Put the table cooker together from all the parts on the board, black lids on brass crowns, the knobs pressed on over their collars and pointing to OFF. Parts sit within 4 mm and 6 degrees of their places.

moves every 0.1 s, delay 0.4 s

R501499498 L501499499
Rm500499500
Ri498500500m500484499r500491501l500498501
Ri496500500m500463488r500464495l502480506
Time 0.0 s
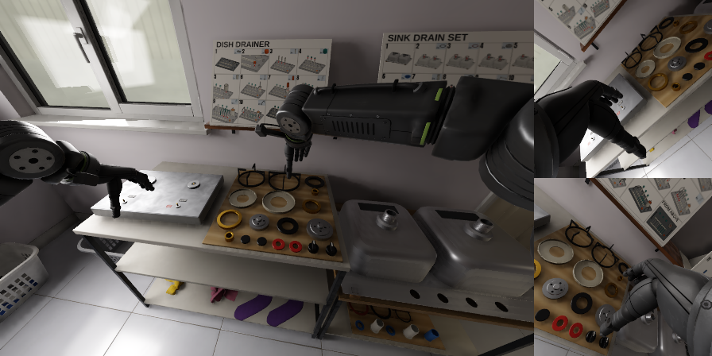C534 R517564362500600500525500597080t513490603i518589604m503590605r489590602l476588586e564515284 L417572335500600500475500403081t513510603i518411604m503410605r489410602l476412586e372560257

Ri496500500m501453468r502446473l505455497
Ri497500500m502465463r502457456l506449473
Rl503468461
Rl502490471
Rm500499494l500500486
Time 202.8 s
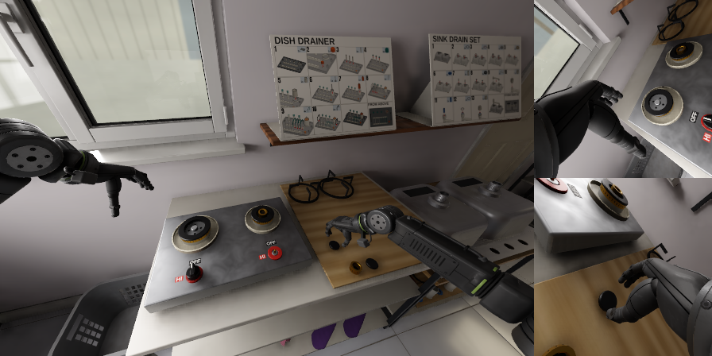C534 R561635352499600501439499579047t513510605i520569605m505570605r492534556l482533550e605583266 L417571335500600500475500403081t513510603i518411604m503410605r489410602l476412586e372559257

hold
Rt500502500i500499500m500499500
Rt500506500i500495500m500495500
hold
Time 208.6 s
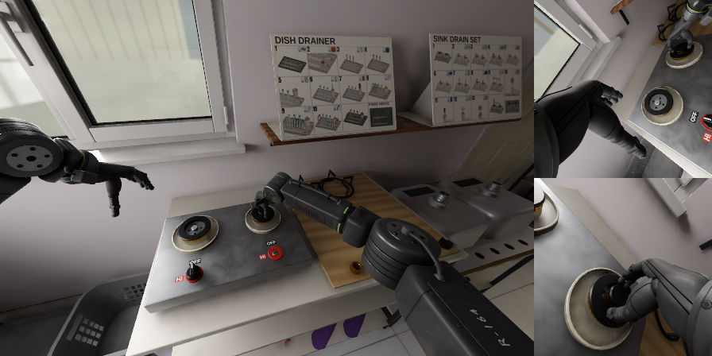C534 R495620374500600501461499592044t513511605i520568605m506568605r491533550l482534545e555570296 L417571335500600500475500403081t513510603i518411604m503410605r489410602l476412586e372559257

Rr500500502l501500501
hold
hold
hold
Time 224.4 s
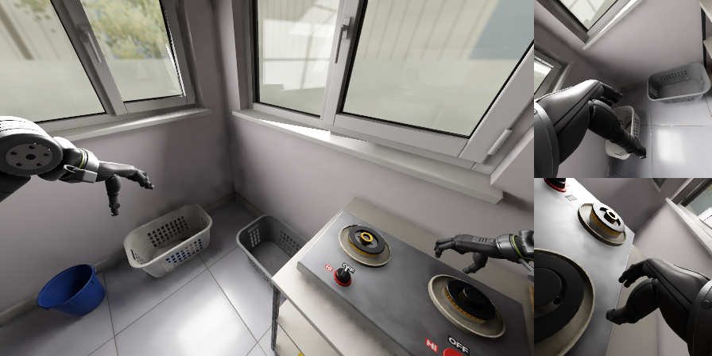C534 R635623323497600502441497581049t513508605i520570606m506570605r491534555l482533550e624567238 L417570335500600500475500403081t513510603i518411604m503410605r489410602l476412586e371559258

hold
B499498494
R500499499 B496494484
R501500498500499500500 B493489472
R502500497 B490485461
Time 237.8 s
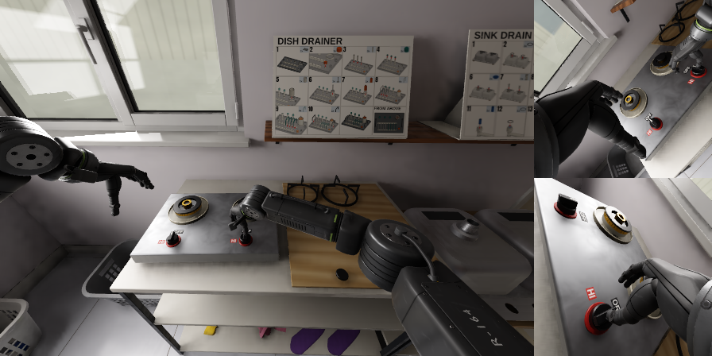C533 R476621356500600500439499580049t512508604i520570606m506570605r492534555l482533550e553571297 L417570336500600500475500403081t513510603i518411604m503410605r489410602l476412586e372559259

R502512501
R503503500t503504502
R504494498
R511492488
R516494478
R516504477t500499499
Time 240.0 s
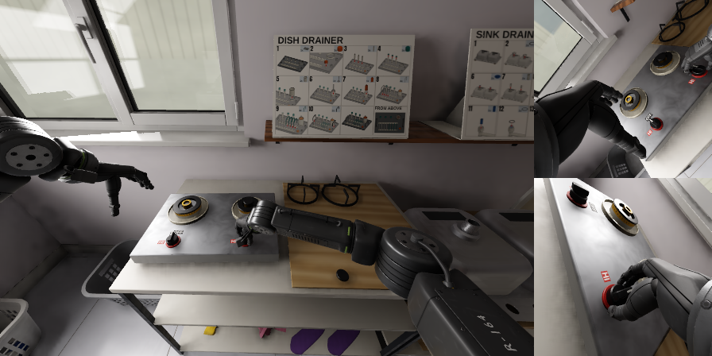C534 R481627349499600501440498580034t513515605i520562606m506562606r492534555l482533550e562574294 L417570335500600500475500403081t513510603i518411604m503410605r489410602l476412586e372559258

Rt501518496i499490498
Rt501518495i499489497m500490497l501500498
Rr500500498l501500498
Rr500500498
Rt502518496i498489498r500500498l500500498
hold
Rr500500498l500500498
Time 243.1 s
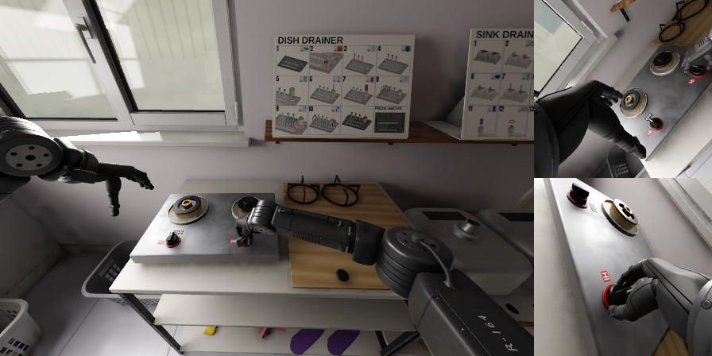C534 R481627348499600501440498580038t513514605i520565606m506565606r492535547l482535543e562574294 L417570335500600500475500403081t513510603i518411604m503410605r489410602l476412586e372559258

R501497499r500500502l500500501
R501487499r500500502l500500501
R503476499l500500501
R512471495500498500500
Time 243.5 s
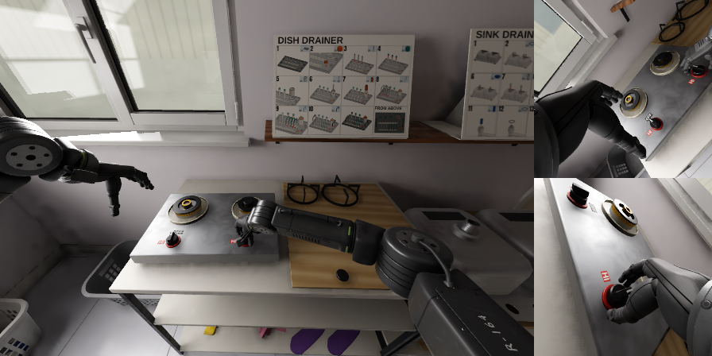C534 R481627348499600501440498580049t512509605i520570606m506570605r492534553l482533548e562574294 L417571335500600500475500403081t513510603i518411604m503410605r489410602l476412586e372559258

R526474492500496500500r500500501
R543488486500492500500l501500501
R557501483500490500500e556498483
R564510480500488500500e560502477
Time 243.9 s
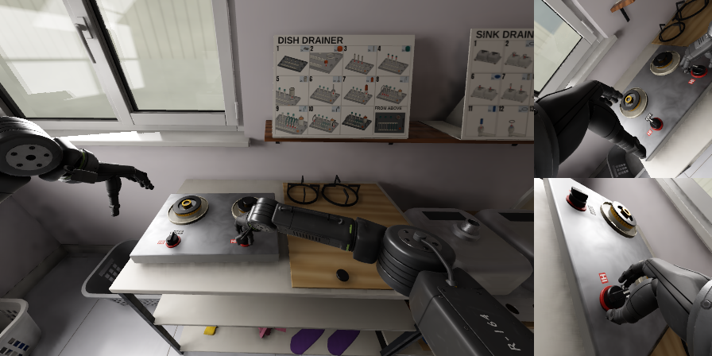C534 R481623348499600501440498580049t512509605i520570606m506570606r492534555l482533549e562572294 L417571335500600500475500403081t513510603i518411604m503410605r489410602l476412586e372559258

R567513479499487500500e559502472
R567514479499486500500e556502468
R567515479499486500500
R568516479499487500500
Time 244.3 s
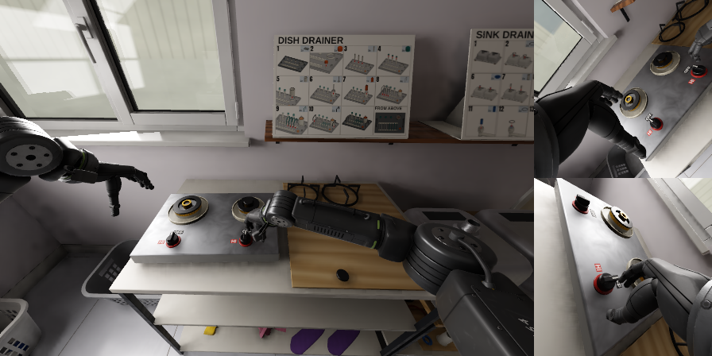C534 R495618344499600502433498574049t512509605i520570606m506570606r492534556l482533550e581570289 L417570335500600500475500403081t513510603i518411604m503410605r489410602l476412586e372559258

R568515479499487500500
R568515479499487500500
R567515479500486500500
R566515479500487500500
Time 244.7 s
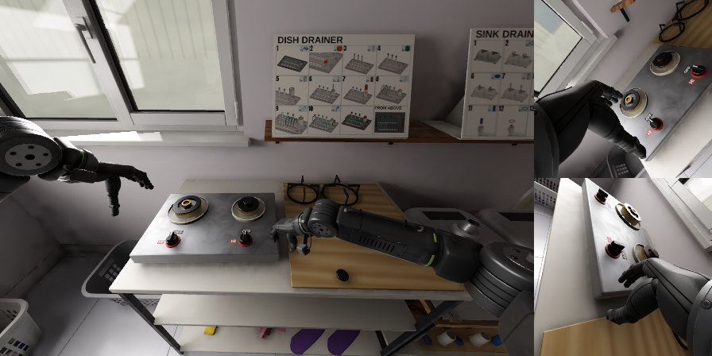C534 R515622338499600501423498564049t512509605i520570606m506570606r492534556l482533550e595570281 L417570335500600500475500403081t513510603i518411604m503410605r489410602l476412586e372559258

R563514480500487500500e524503464
R552513484499490500500e517500473
R538511487499492500500e511500481
R521507493e505502490
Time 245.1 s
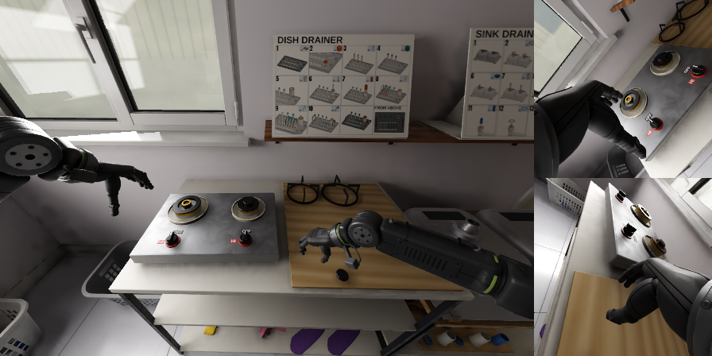C534 R538628331498600501414498551049t512509605i520570606m506570606r492534556l482533550e609572267 L417570335500600500475500403081t513510603i518411604m503410605r489410602l476412586e372559258

R510503496
hold
hold
hold
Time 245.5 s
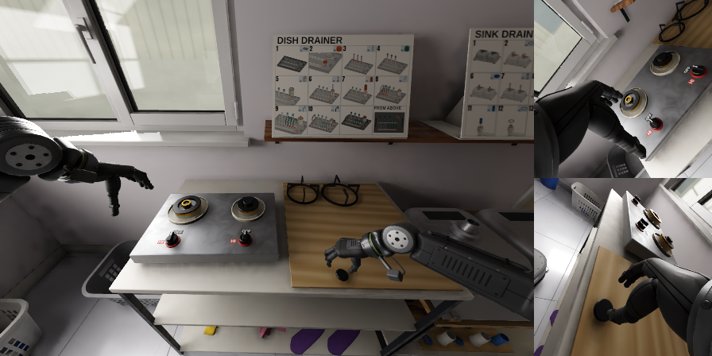C534 R556632325498600500408498539049t512509605i520570606m506570606r492534556l482533550e616573256 L417570335500600500475500403081t513510603i518411604m503410605r489410602l476412586e371559258

hold
hold
R500500500
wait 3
R500510499
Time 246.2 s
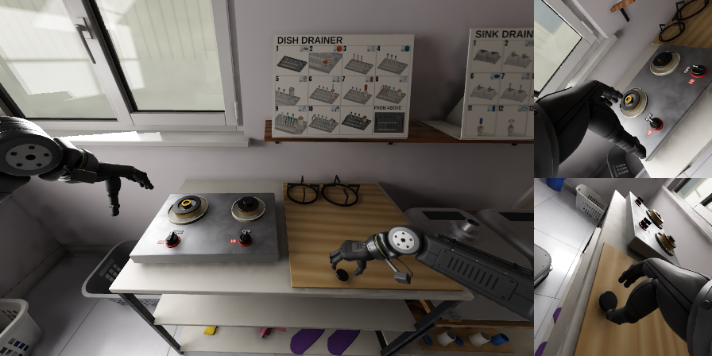C534 R558633324498600500407498538049t512509605i520570606m506570606r492534556l482533550e617573255 L417570335500600500475500403081t513510603i518411604m503410605r489410602l476412586e372559258

R500520499501500499500
R500525499
R500521499
R500512499
hold
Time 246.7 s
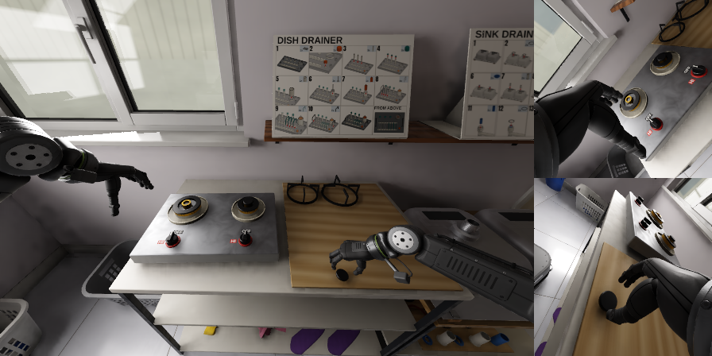C534 R558635324498600500407498538049t512509605i520570606m506570606r492534556l482533550e616575255 L417570335500600500475500403081t513510603i518411604m503410605r489410602l476412586e372559258

hold
R500500499t500503500i500498500m500497500
Rt500505500i500496500m500495500
Ri500496500m500495500
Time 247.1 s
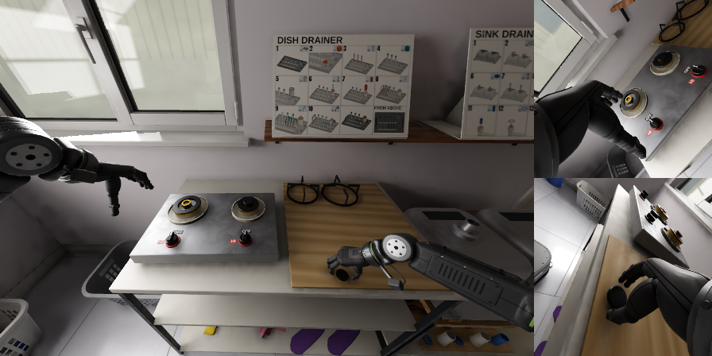C534 R558642324499600501407499538049t512509605i520570606m506570606r492534556l482533550e615577255 L417570335500600500475500403081t513510603i518411604m503410605r489410602l476412586e372559258

Rt500504500i500495500m500494500
Rt500504500i500494500m500494500
Rt500504500i500494500m500494500
Rt500504500i500494500m500494500
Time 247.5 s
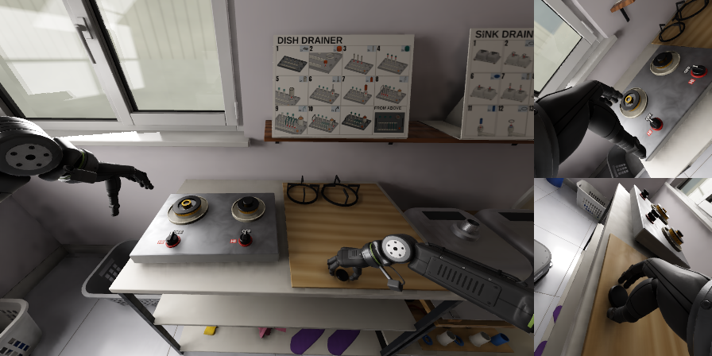C534 R558642324499600501407499538043t513511605i520567606m506567606r492534556l482533550e615577255 L417570335500600500475500403081t513510603i518411604m503410605r489410602l476412586e372559258

Rt500500499i500493500m500499500
Rt500502499i499498499m500498499
Rt500508499i499497499m500496498r500500499l500500499
Rt501511499r500500497l500500498
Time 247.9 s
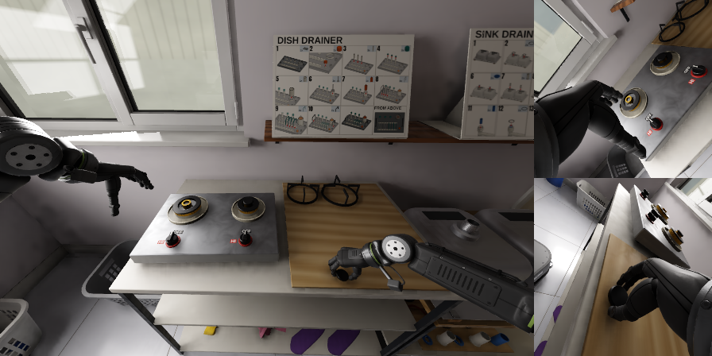C534 R558642324499600501407499538034t513514605i520561606m506561606r492534556l482533550e615577255 L417570335500600500475500403081t513510603i518411604m503410605r489410602l476412586e372559258

Rt501509499
Rl500500498
Rr500500498l500500498
Ri500496499r500500498
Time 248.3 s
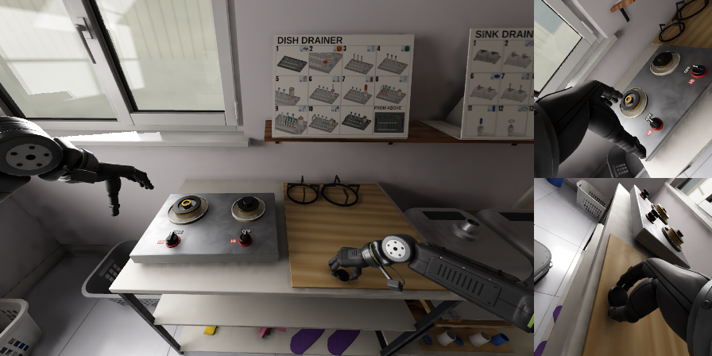C534 R558642324499600501407499538033t512514604i520559606m506559605r492534555l482533549e615577255 L417570335500600500475500403081t513510603i518411604m503410605r489410602l476412586e372559258

Rr500500498l500500498
R500498500t500508499r500500498
R498490502500501500500m499496499l500501498
R494481508500503500500r500501498
R483475520500509500500
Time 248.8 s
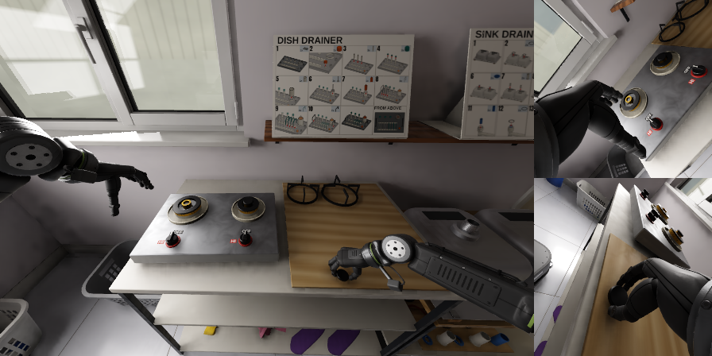C534 R558642324499600501407499538033t513514604i520559605m506560605r492534551l482533547e615577255 L417570335500600500475500403081t513510603i518411604m503410605r489410602l476412586e372559258

R472474532500515500500e486489527
R463474542501520501500e478487537
R459474547501522500500t500509499r500501499l500500499
R458474549501523500500t500510499i499495499m500495499
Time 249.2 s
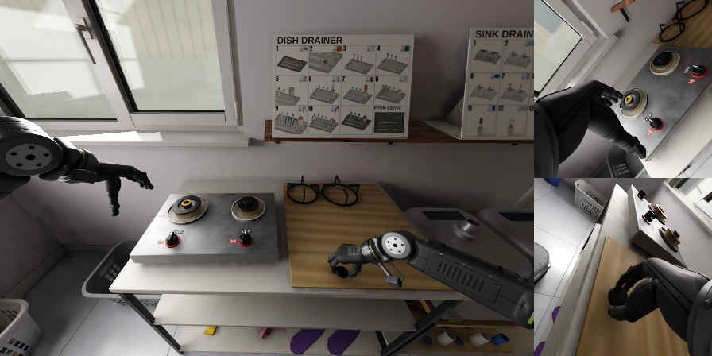C534 R557638326499600501408499540032t513514604i520559605m505559605r492534549l482534545e615576256 L417570335500600500475500403081t513510603i518411604m503410605r489410602l476412586e372559258

R458473549501524500500l500501499
R458473549501524500500r499501499
R458473549501524500500
R458473549501524500500e448484538
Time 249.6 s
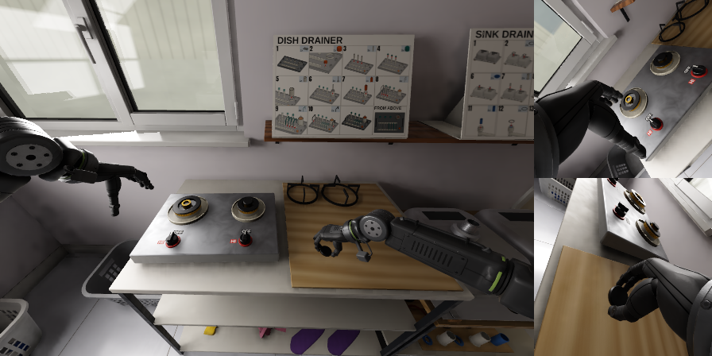C534 R543629343499600500422499562032t513514604i520559605m505560605r492535548l482534544e606571271 L417571335500600500475500403081t513510603i518411604m503410605r489410602l476412586e372559258

R458473549501524500500
R459473548501523500500
R461474545502522500500
R467479538502519500500
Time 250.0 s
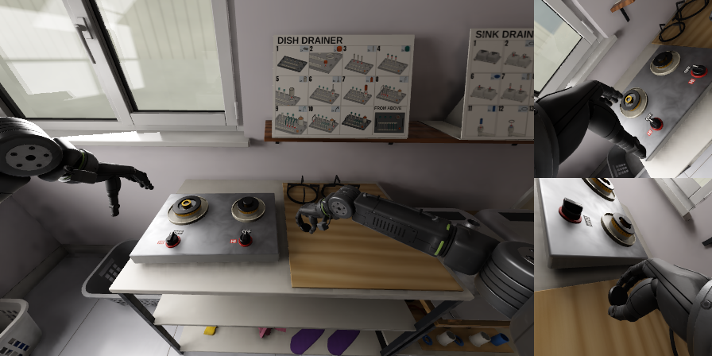C534 R531621358500600500439499579032t512514605i520559605m505559606r491536547l481535543e595568281 L417571335500600500475500403081t513510603i518411604m503410605r489410602l476412586e372559258

R475484528502514500500
R486490516501509500500
hold
R500498501
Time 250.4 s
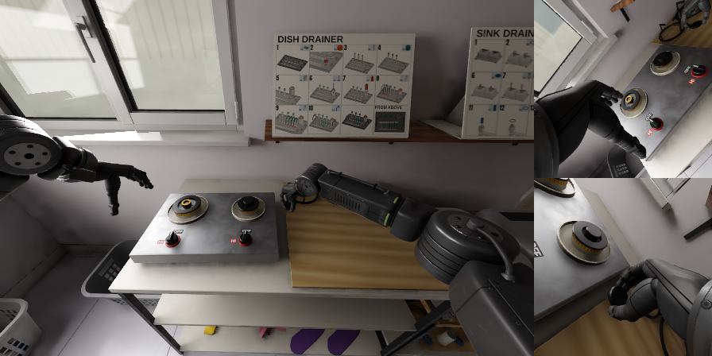C534 R517612375500600501463499593032t512514605i520559605m505559606r491536547l481535543e575562292 L417570335500600500475500403081t513510603i518411604m503410605r489410602l476412586e372559258

hold
hold
hold
hold
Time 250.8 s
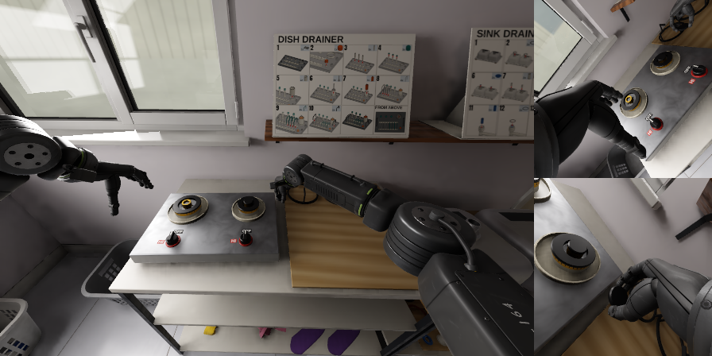C534 R512609381500600501473499596032t512514605i520559605m505559606r491536547l481535543e562561296 L417570335500600500475500403081t513510603i518411604m503410605r489410602l476412586e372559258

R501499498
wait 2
R501499498 B500500501
B502501508
B506503521
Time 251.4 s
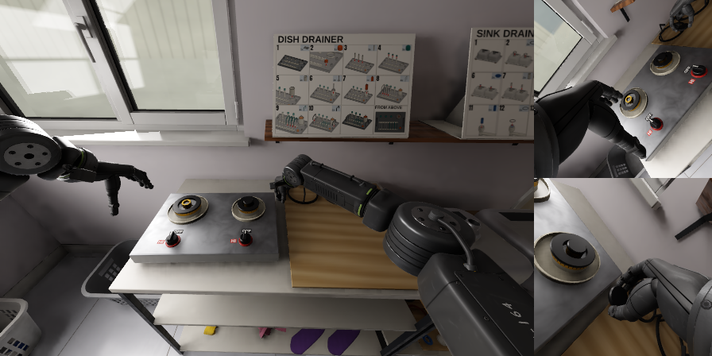C534 R512609381500600502473498596032t512514605i520559605m505559606r491536547l481535543e562561296 L417570335500600500475500403081t513510603i518411604m503410605r489410602l476412586e372559258

B510506536
B513509550
B516511562
B518512570
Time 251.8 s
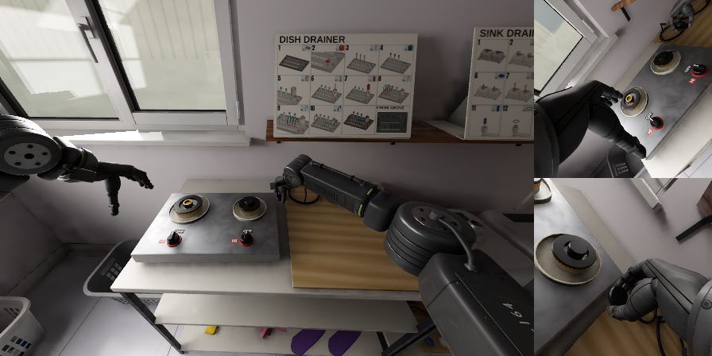C534 R512609381500600502473498596032t512514605i520559605m505559606r491536547l481535543e562561297 L417570335500600500475500403081t513510603i518411604m503410605r489410602l476412586e371559258

B519513575
B519513576
B519513574
B518511568
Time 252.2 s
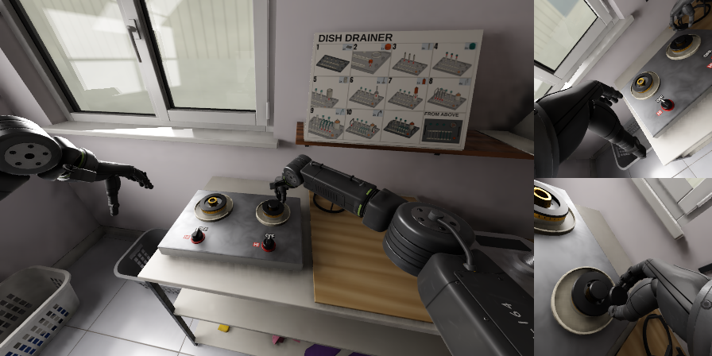C534 R512609381500600501472499596032t512514605i520559605m505559606r491536547l481535543e562561296 L417570335500600500475500403081t513510603i518411604m503410605r489410602l476412586e372559258

Rt499509498m501495498 B516510559
B512508547
B508506533
B504503517
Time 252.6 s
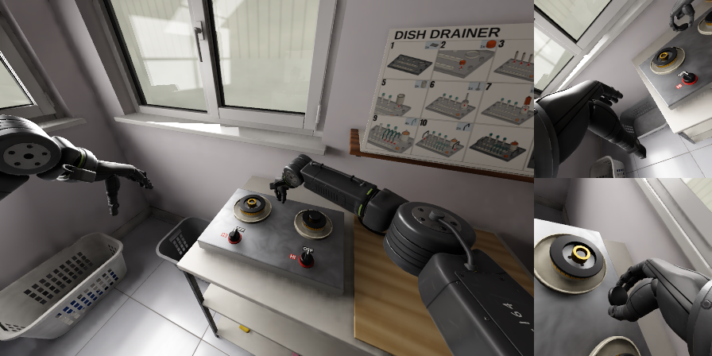C534 R512609381500600501473499596032t512514605i520559605m505559606r491536547l481535543e563561296 L417570335500600500475500403081t513510603i518411604m503410605r489410602l476412586e372559257

hold
hold
hold
Rt501510499i499496499
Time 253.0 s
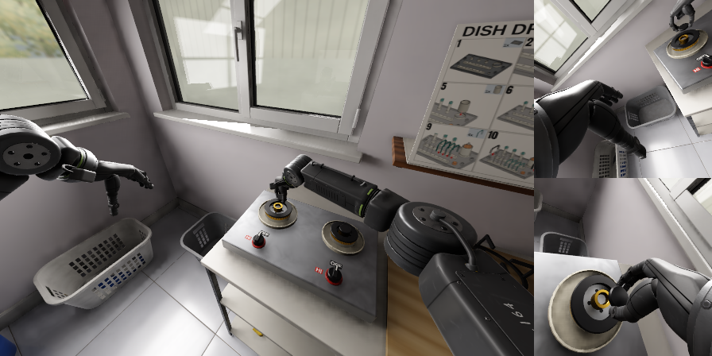C534 R512609380500600501473499596032t511514604i520559605m506559605r491536547l481535543e564560295 L417570335500600500475500403081t513510603i518411604m503410605r489410602l476412586e373559258

hold
hold
hold
R501500498
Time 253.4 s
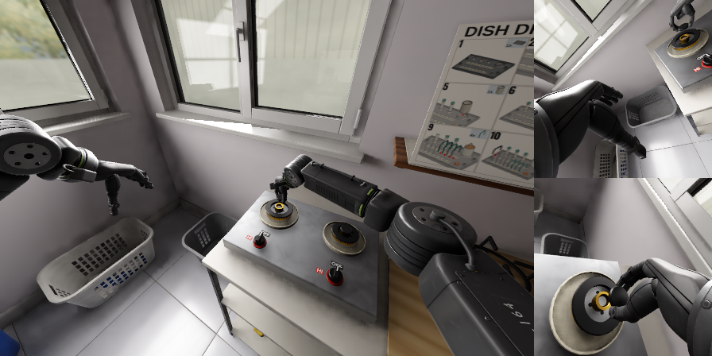C534 R512609381500600502473498596032t511514604i520559605m506559605r491536547l481535543e562561296 L417570335500600500475500403081t513510603i518411604m503410605r489410602l476412586e372559258

R499509498500500502500
R498518499500500503500
R497523499500500503500t502510499
R499522499
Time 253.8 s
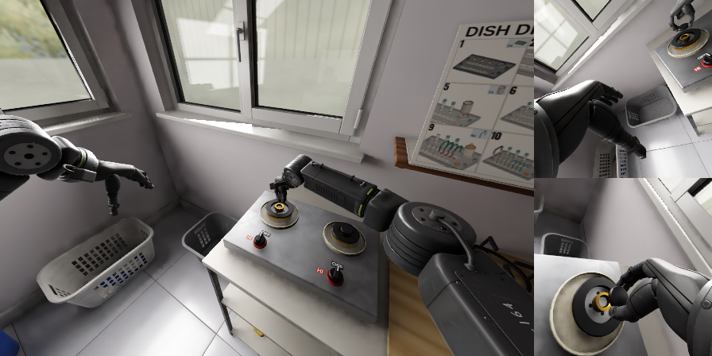C534 R512609381500600502473498596032t511514604i520559605m506559605r491536547l481535543e562561296 L417570335500600500475500403081t513510603i518411604m503410605r489410602l476412586e372559258

R499517498
R500513498500500501500t501508499i499497499m500497499
Rt500503500i500499500m500499500
Rt499499500i500501500m500501500
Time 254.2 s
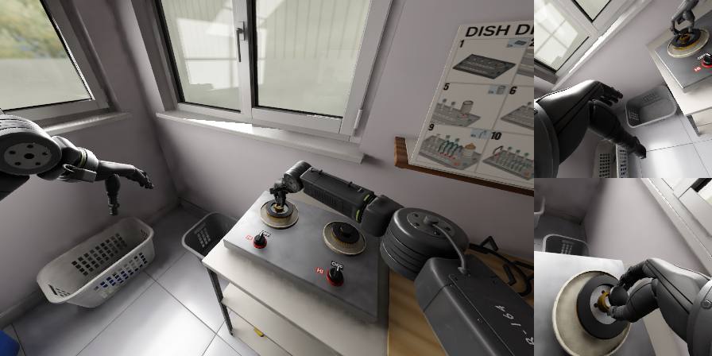C534 R511616381497600501473498596032t512514604i520559605m506559605r491536547l481535543e562565296 L417570335500600500475500403081t513510603i518411604m503410605r489410602l476412586e372559258

Rt499499500i500501500m500501500
Rt500498500i500502500m500502500
Rt500498500i500502500m500502500
Rt500495500i500507500m500507500r500499501l500500501
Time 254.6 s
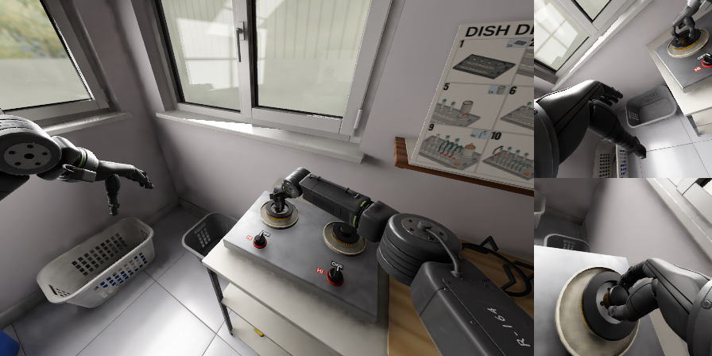C534 R511619381496600501473498596034t513513605i520560605m506560605r491536547l481535543e561567296 L417570335500600500475500403081t513510603i518411604m503410605r489410602l476412586e372559258

Rt500497500i500507500m500507500r500500501
Rt500499500r501498503l500499503
Rr500498506l501498505
hold
Rl500500502
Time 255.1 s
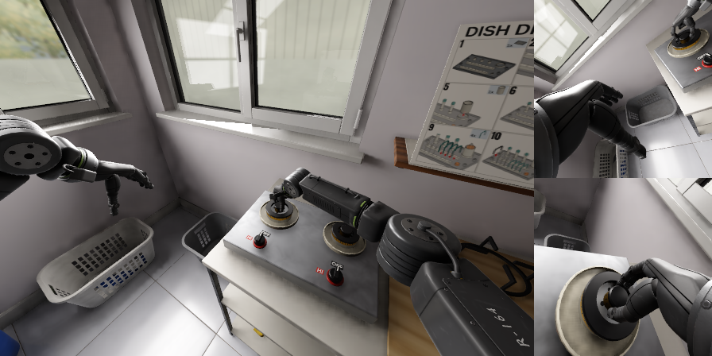C534 R511619381496600501473498596040t512511605i520563605m506563605r491536548l481535543e561567296 L417570335500600500475500403081t513510603i518411604m503410605r489410602l476412586e372559258

Rr500500502l500500501
Rl500500501
hold
Rr500500501
